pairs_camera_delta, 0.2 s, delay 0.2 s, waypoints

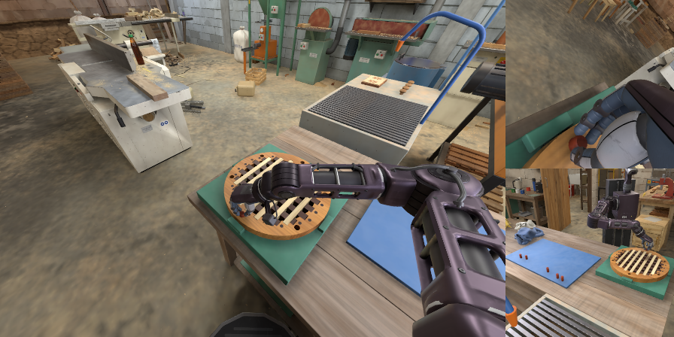R -32 127 521, -5 69 72, -93 -30 22, 10, tips 12 26 104, 20 49 106, 5 49 105, -8 35 50, -18 34 46. Base. Camera 536, 0 -71 -70

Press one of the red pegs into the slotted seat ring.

position x=+5 y=-10 z=-2 rotation rx=-0.2 ry=+0.1 rz=-0.1 grip=+5 thumb thumb_x=+0 thumb_y=-3 thumb_z=+0 index index_x=+0 index_y=+3 index_z=+0 middle middle_x=+0 middle_y=+4 middle_z=+0 ring ring_x=+0 ring_y=+0 ring_z=+1 little little_x=+0 little_y=+0 little_z=+0 | base forward=+0 left=+0 turn_left=+0.0
